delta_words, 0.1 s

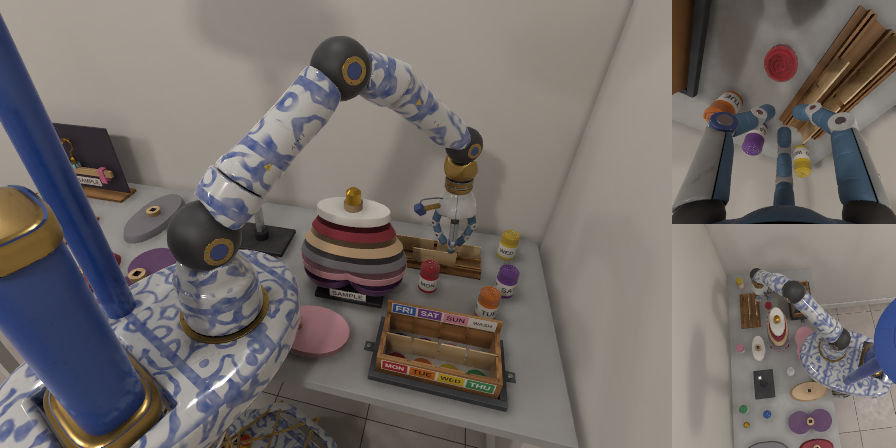R 267 607 737, 5 100 -3, 26 2 96, 24, tips 0 -20 147, 17 10 146, -17 10 146. Base. Camera 740, -1 60 80, 100 2 0

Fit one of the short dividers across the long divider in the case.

R left 17 down 2 away 54 tipaway 1 tipleft 1 close 1t500500500i500499500m500500500 B500500500
